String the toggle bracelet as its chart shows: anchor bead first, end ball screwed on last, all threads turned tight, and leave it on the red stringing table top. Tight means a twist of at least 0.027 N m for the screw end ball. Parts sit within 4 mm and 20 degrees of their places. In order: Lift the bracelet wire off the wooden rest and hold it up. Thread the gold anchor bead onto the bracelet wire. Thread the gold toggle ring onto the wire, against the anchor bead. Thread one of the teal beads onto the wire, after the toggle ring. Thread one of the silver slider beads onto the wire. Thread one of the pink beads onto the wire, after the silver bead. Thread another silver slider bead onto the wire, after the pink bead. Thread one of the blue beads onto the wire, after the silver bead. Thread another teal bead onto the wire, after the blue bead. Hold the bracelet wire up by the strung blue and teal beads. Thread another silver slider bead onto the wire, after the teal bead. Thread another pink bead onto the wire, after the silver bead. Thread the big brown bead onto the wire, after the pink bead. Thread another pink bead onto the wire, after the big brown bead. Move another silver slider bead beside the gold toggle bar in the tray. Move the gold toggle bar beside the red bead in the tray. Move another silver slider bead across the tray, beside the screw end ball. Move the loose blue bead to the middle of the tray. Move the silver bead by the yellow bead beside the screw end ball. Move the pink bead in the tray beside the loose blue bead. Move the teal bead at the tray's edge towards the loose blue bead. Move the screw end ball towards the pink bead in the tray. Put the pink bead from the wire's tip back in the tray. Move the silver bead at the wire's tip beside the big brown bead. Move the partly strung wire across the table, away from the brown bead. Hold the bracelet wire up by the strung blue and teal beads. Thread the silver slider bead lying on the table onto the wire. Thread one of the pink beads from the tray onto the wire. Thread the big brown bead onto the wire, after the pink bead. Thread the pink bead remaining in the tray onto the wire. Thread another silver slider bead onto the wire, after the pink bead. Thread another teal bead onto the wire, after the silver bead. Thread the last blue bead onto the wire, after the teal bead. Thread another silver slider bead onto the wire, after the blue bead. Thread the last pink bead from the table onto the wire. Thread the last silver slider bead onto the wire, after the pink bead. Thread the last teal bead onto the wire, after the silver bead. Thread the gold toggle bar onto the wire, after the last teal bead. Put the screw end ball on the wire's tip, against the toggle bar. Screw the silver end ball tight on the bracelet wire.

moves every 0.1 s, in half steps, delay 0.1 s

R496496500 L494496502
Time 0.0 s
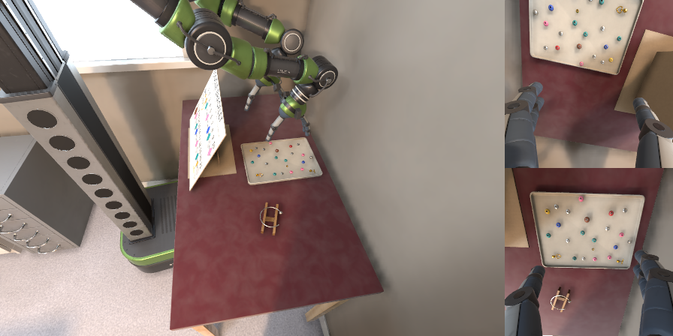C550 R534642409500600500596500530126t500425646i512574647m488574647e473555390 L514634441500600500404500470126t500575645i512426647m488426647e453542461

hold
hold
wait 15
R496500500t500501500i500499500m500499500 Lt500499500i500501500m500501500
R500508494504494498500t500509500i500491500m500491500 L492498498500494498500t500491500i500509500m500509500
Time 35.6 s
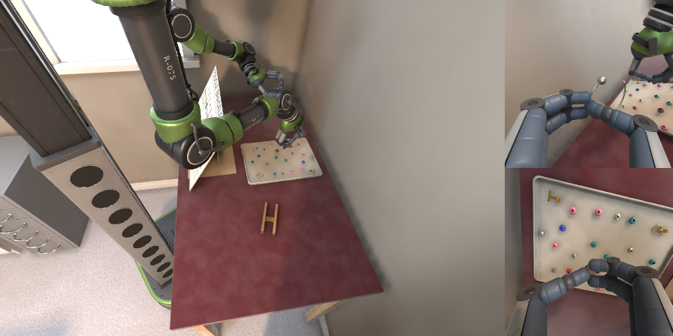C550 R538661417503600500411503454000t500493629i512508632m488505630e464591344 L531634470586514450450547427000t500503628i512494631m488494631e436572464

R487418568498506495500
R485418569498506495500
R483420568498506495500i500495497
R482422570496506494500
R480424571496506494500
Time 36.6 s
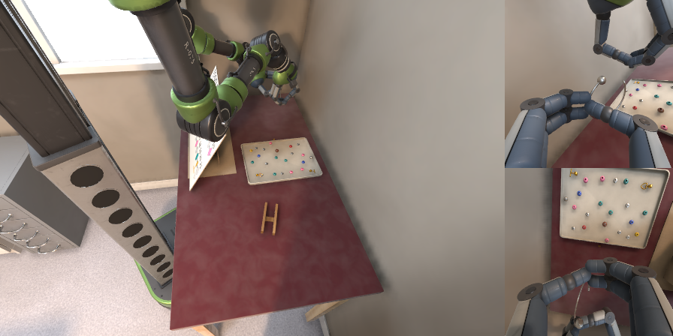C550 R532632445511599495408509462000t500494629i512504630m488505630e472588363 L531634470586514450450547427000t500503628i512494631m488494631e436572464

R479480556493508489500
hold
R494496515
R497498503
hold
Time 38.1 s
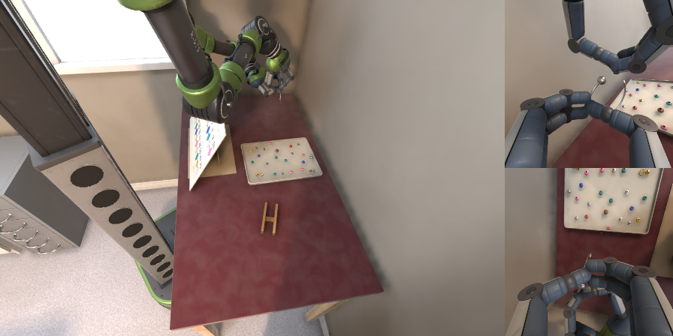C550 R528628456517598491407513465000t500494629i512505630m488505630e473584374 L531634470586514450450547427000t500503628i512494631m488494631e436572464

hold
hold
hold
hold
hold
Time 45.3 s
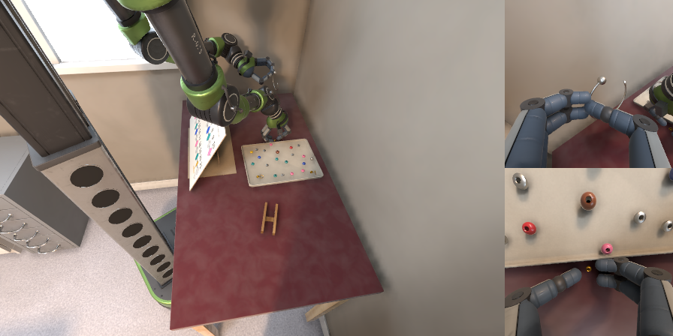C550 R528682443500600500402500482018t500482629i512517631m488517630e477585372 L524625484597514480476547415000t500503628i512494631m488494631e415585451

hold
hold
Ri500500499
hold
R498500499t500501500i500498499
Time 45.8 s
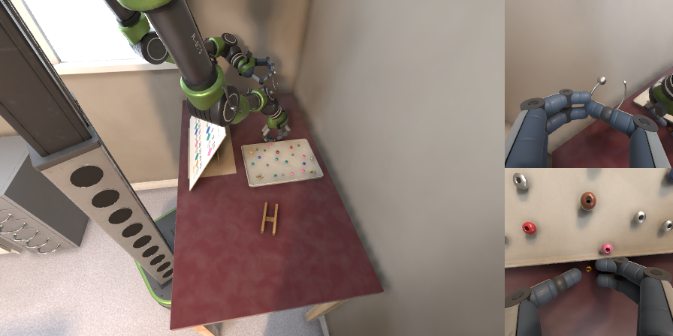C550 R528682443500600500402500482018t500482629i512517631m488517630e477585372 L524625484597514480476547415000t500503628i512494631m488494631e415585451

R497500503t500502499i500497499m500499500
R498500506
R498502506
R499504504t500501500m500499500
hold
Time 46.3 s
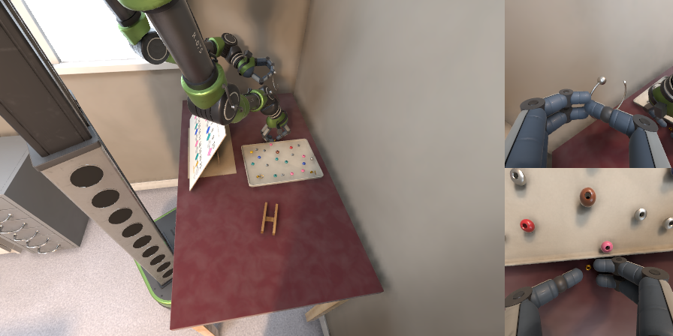C550 R528683444500600500402500482015t500484628i512514630m488516630e477584373 L524625484597514480476547415000t500503628i512494631m488494631e415585451

Rt500499500
Rt500500501i500501501
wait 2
Rt500500501
R499500497t500503501i500496500m500496500
Rt500504501i500495500
Rt500505501i500495500m500496501
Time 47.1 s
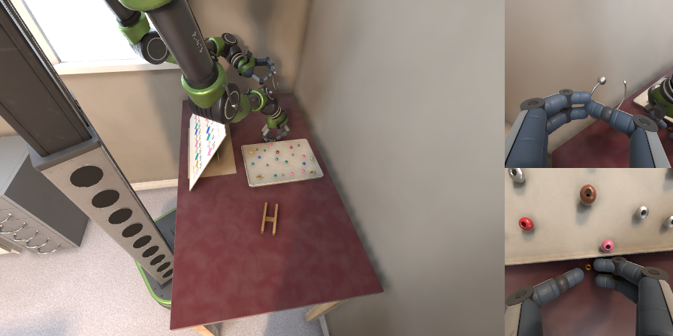C550 R528683444500600500402500482011t500485629i512513631m488514630e477584373 L524625484597514480476547415000t500503628i512494631m488494631e415585451

R498500495t500505500i500495500m500495500
Rt500505500i500495500m500495500
Rt500505500i500495500m500495500
R499500497t500504500i500496500m500495500
Rt500500499i500499499m500500499
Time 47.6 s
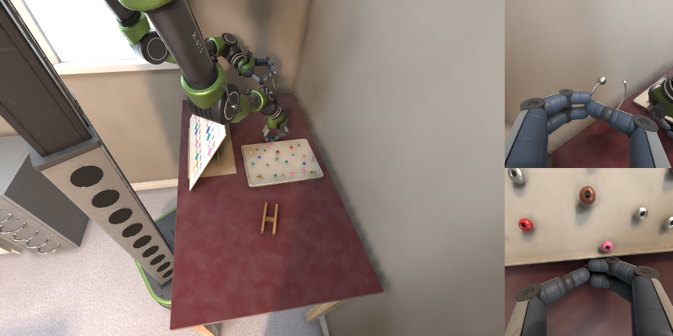C550 R528683444500600500402500482000t500493629i512507632m488507631e477584373 L524625484597514480476547415000t500503628i512494631m488494631e415585451

Rt500500499i500498498m500501499
R498496499
R498488499t500502500i500497499m500499500
R498480499
R498474499
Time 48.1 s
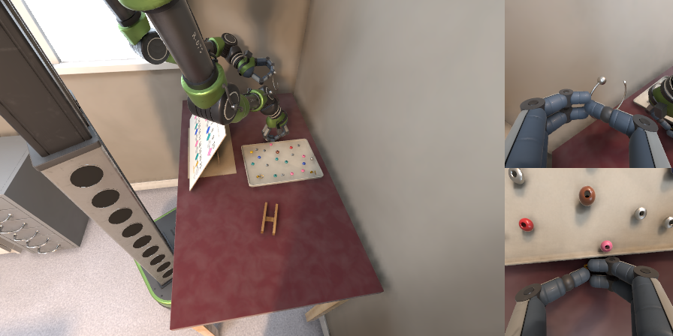C550 R527682444500600500402500482000t500493629i512507631m488507630e477584373 L524625484597514480476547415000t500503628i512494631m488494631e415585451

R499468502
R499466502
R497472501
hold
hold
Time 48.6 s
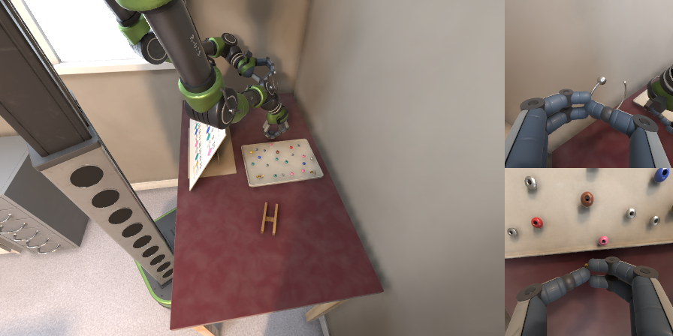C550 R527677444500600500402500482000t500493629i512507632m488506630e476585370 L524625484597514480476547415000t500503628i512494631m488494631e415585451

hold
R501498498
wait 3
R500488500502498501500
R500474500502496501500
R504456501
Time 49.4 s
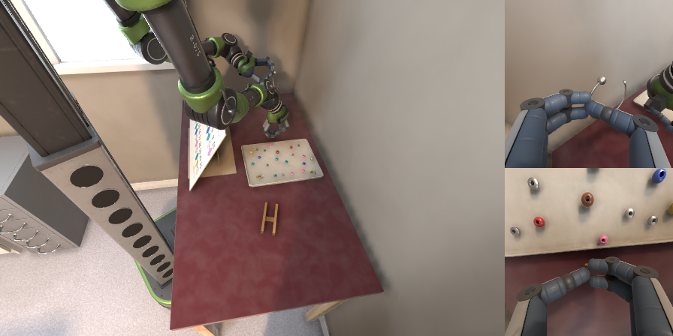C550 R527676444500600500402500482000t500493629i512507632m488506630e476585370 L524625484597514480476547415000t500503628i512494631m488494631e415585451

R505444504500494500500
R507434505500494500500
R506430507500494500500
R506428507501494498500
R505428508
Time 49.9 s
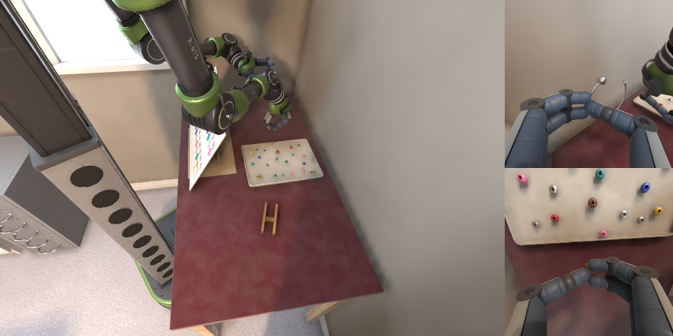C550 R528666445500600500402500479000t500493629i512507632m488506630e474587367 L524625484597514480476547415000t500503628i512494631m488494631e415585451

R506430507501496498500
R505430508501496498500
R505430508499494497500
R505428510
R505428510499494497500
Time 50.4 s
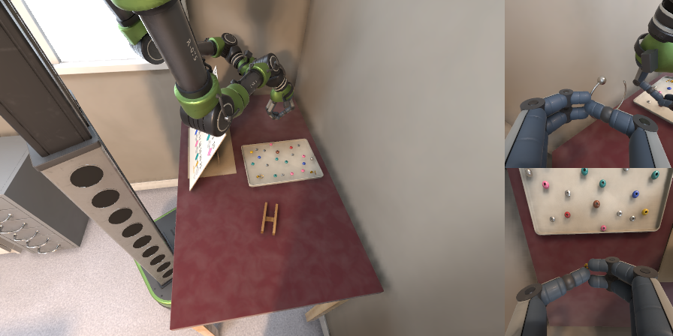C550 R530652447501600501403502475000t500493629i512507632m488506630e474587365 L524625484597514480476547415000t500503628i512494631m488494631e415585451

R501428513499494497500
R499430515499494497500
R496430518497494497500
R494432521498494495500
R493432525496494494500
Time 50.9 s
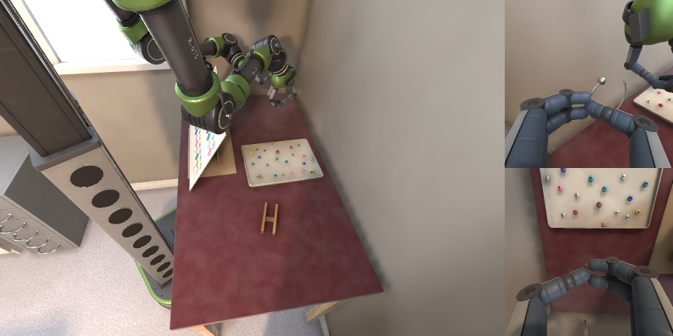C550 R530639450503600500404503472000t500493629i512507632m488506630e474587367 L524625484597514480476547415000t500503628i512494631m488494631e415585451

R491436531496494494500
R489438536496494494500
R485444541494492493500
R485448546495492492500
R483454551493492491500
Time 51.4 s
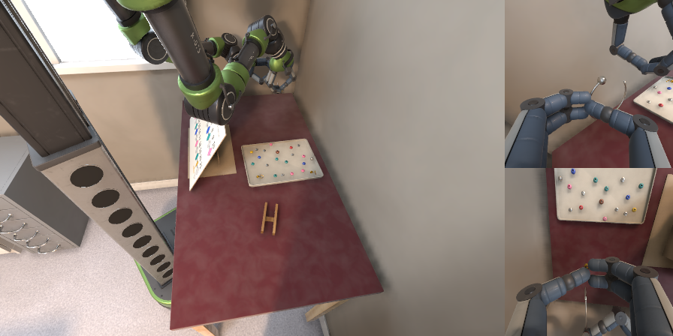C550 R529627457508600497406506467000t500493629i512507632m488506630e475585373 L524625484597514480476547415000t500503628i512494631m488494631e415585451

R482460555493492491500
R481464557492492488500
R482472555492490488500
R486480542492492486500
R491490529493492489500
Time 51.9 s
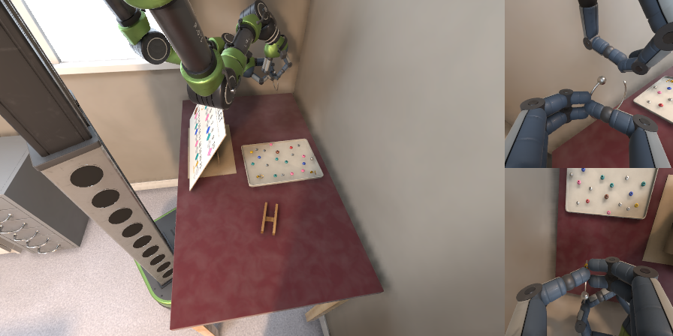C550 R525620468515599492408511462000t500493629i512507632m488506630e475581382 L524625484597514480476547415000t500503628i512494631m488494631e415585451

hold
hold
Ri500496497
hold
hold
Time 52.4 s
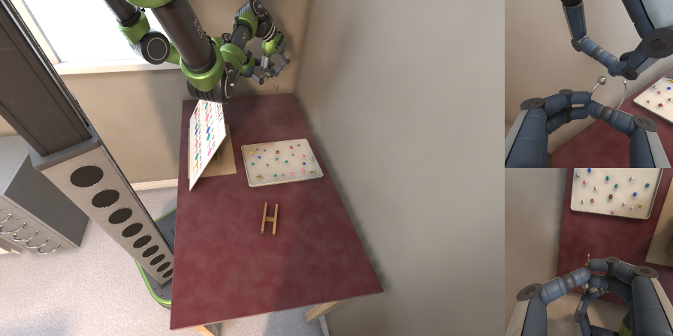C550 R525619470519598490410513459000t500493629i512507632m488506630e475579386 L524625484597514480476547415000t500503628i512494631m488494631e415585451

R501512496
R503526493
R504534491
R504534491
R503526493
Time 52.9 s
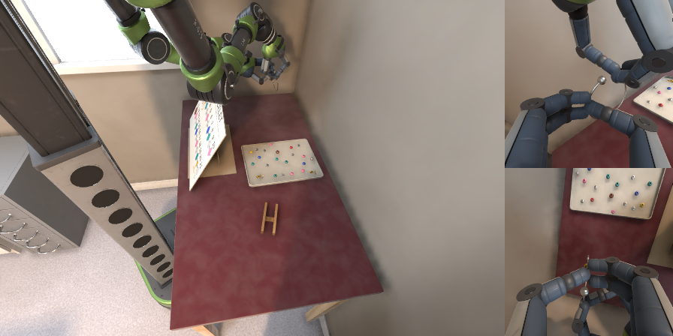C550 R525623470519598490410513459000t500493629i512507632m488506630e475579385 L524625484597514480476547415000t500503628i512494631m488494631e415585451

R504516495
R501512496
R501510496
R501510496
R502508494
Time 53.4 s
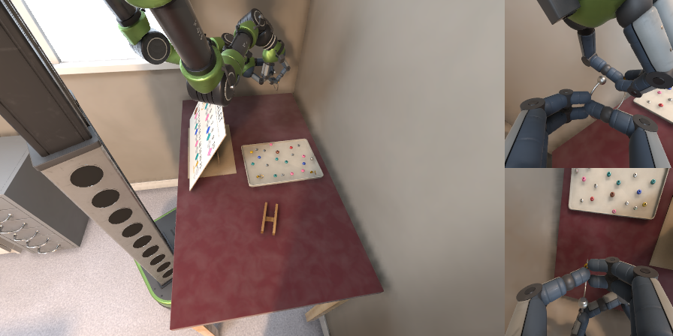C550 R526627469519598490410513459000t500493629i512507632m488506630e475580385 L524625484597514480476547415000t500503628i512494631m488494631e415585451

hold
R500502496
hold
R499500497
hold
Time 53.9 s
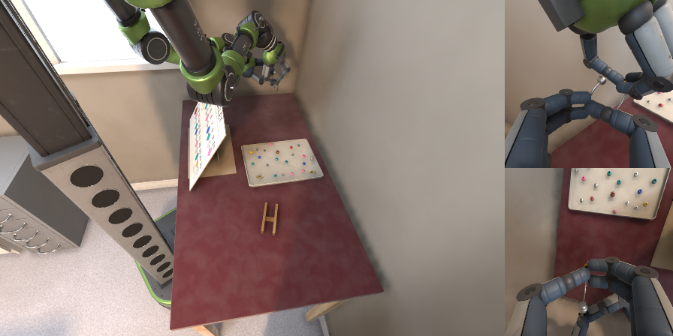C550 R526628469519598490410513459000t500493629i512507632m488506630e475580384 L524625484597514480476547415000t500503628i512494631m488494631e415585451

Lt500496498i500504497m500504497
Ri500497498 Lt500498500i500502499m500502499
Rt500501500i500499500
Rt500499500i500501500m500501500
Rt500497500i500502500m500503500 Lt500497499i500504498m500504498
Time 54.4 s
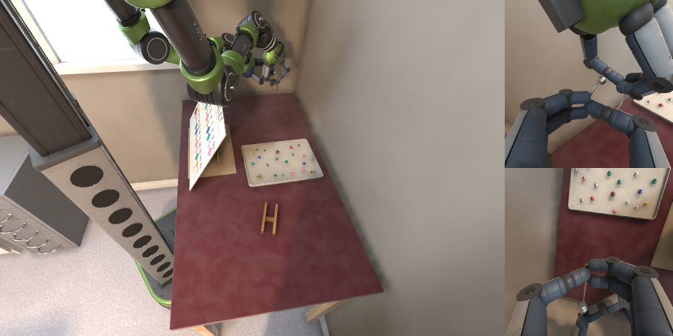C550 R526628469519598490410513459000t500493630i512507632m488506630e475580384 L524625484597514480476547415000t500503628i512494631m488493631e415585451

Rt500496500i500504500m500504500 Lt500497498
Rt500493500i500506499m500507500 Lt500496498i500505497m500505497
Rt500493500i500507499m500507500 Lt500495497
Rm500506501 Li500506497m500506497
Li500506496m500506496
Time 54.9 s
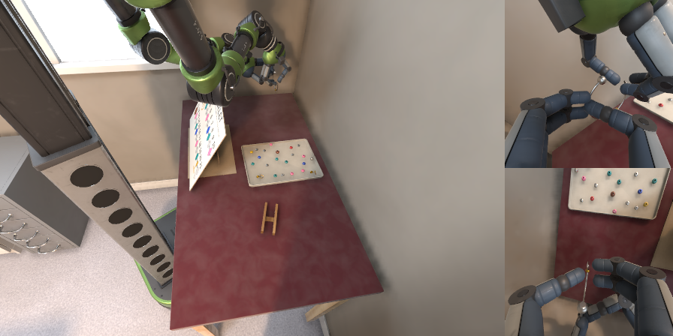C550 R526628469519598490410513459011t500485630i512514631m488513630e475580384 L524625484597514480476547415000t500503628i512494631m488493631e415585451

Ri500501500 Lt500494496m500507496
hold
R499496497 Lt500493495i500507495
R499492497
R496482499 Lt500492494i500508495m500508495
R494474498500504500500t500496500i500504500m500504500
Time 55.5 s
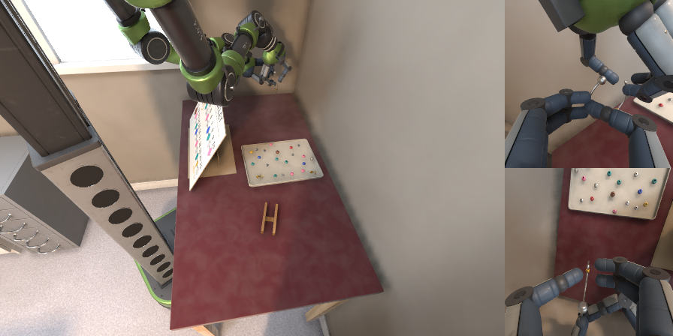C550 R526627469519598490410513459015t500484630i512516631m488515631e475580384 L524625484597514480476547415000t500503628i512494631m488493631e415585451

R494472493504518506500t500491500i500509500m500509500 Lt500495497i500506497m500506497
R495476485508536512500 Lt500498499i500503498m500503498
R497486467513554518500
R500496449516568519500
R501510430517574517500
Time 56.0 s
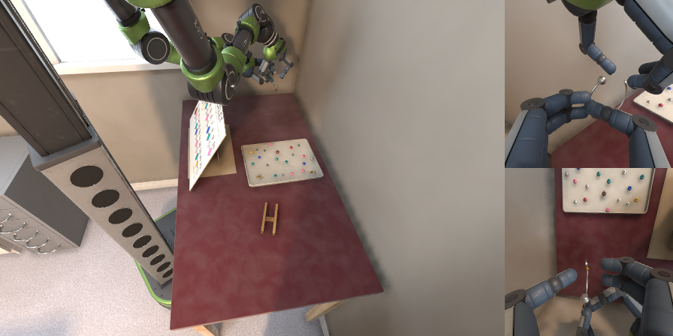C550 R525623468513599492405510472031t500475630i512524631m488523631e475579385 L524625484597514480476547415000t500503628i512494631m488493631e415585451

R500522415520578516500
R499534406521578512500 Lt500497498i500504497m500504497
R497542399522578510500 L499498497
R497550394522578508500
R496556392522578508500 Lt500495497i500505497m500505497
